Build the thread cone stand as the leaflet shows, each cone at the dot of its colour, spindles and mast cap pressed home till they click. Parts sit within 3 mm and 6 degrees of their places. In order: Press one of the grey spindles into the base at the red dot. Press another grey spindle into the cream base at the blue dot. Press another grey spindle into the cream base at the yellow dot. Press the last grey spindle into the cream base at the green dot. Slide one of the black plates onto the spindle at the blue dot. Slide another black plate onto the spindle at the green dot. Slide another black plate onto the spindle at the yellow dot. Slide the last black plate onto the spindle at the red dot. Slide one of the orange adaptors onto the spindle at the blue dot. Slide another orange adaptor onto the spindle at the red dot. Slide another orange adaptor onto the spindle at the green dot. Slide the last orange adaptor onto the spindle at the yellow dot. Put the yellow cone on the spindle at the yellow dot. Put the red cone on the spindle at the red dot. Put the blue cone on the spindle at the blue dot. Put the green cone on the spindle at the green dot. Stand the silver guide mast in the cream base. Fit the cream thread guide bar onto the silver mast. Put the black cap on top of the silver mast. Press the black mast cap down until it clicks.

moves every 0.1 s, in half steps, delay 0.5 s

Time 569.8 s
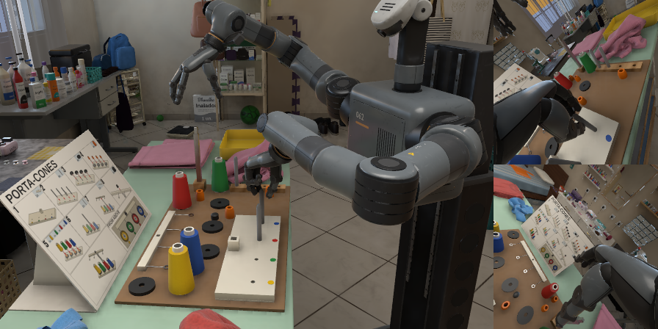C522 R463571551500600500405500469096t517487622i529606623m506607625r482607621e535556626 L506625514495600506576507435022t517472623i525433624m506433624r487460563e550578408

L487504609500516500500
L488512607500516502500
L488514607502516502500
L488514607502516502500
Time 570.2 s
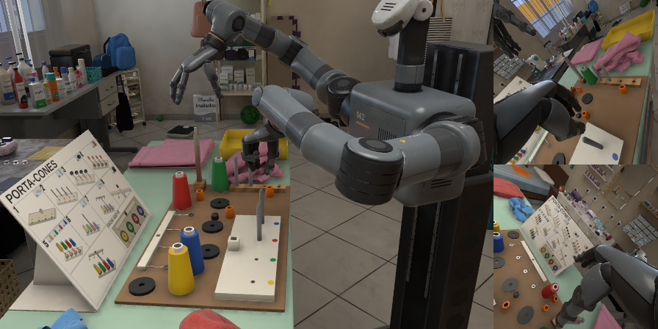C522 R463571551499600500405500468096t517487622i529606623m506607625r482607621e535556625 L505613524496600506572507431021t517471624i525434624m506434624r487460566e544573415

L488516607500514502500
L489518597502512502500
L490520581502510502500
L492524551
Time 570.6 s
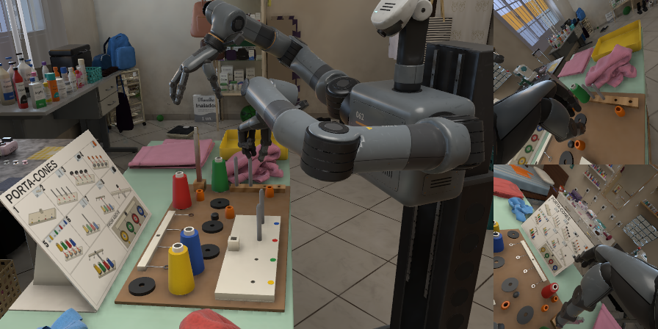C522 R463571551500600500405500469096t517487622i529606623m506607625r482607621e535556626 L502613548496600504563506423022t517472624i525434624m506434624r487460566e532572435

L496528524502502500500
L497522506
L498510500
L500504500
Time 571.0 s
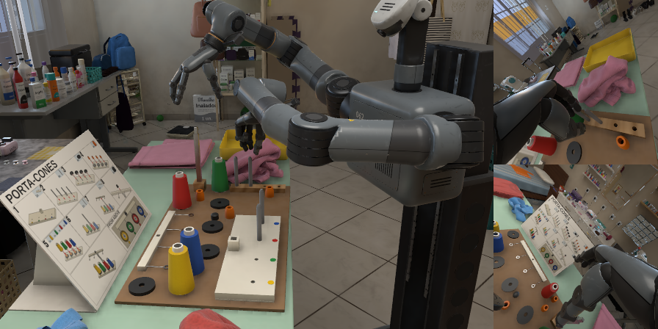C522 R463572551500600500405500469096t517487622i529606623m506607625r482607621e535556626 L500618572496600504554506416022t517472624i525434624m506434624r487460566e528574461

hold
hold
hold
L498508498t500497500i500502500m500502500
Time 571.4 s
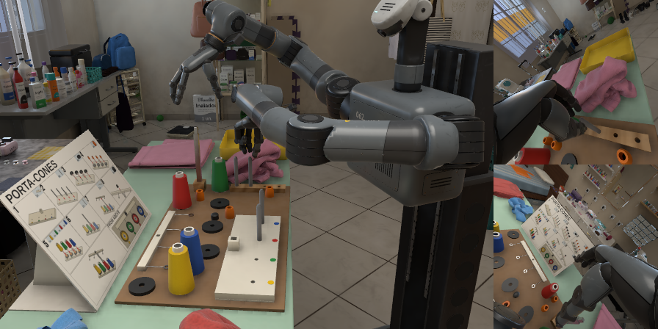C522 R463571551500600500405500468096t517487622i529606623m506607625r482607621e535556626 L499622575497600505553506416022t517472624i525434624m506434624r487460566e528576464

L500518500t500494500i500504500m500505500
L500524500
L500528500t500495500i500504500m500505500
L500526500t500495500i500504500m500505500
L500518500t500495500i500504500m500505500
